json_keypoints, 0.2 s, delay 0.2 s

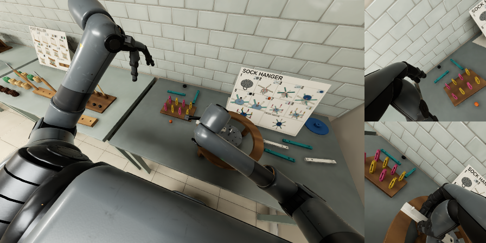R 478 30 960, 4 0 -100, 100 4 4, 11, tips 16 32 123, 25 60 125, 6 60 125, -13 42 57. L 499 338 1158, 1 0 -100, -100 1 -1, 96, tips 17 13 122, 29 -106 123, 6 -107 125, -13 -40 67. Base. Camera 118 25 1445, 55 20 -81, 35 -94 0
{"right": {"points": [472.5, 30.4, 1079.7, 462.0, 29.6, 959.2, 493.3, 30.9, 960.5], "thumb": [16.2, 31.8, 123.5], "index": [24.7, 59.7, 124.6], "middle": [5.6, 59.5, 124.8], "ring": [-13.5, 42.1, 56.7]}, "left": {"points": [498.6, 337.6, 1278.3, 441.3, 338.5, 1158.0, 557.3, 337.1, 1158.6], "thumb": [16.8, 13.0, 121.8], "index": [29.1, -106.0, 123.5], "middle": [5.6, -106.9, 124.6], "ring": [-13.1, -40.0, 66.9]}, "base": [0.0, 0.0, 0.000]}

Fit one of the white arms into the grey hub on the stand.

{"right": {"points": [475.5, 30.0, 1071.6, 470.6, 29.8, 951.3, 490.5, 30.4, 952.1], "thumb": [17.4, 43.5, 120.0], "index": [24.7, 53.9, 122.7], "middle": [5.6, 55.2, 123.2], "ring": [-13.3, 41.4, 57.5]}, "left": {"points": [498.7, 338.2, 1278.3, 441.3, 339.0, 1158.0, 557.3, 337.7, 1158.6], "thumb": [16.8, 12.6, 122.0], "index": [29.1, -105.9, 123.5], "ring": [-13.0, -40.1, 67.3]}}
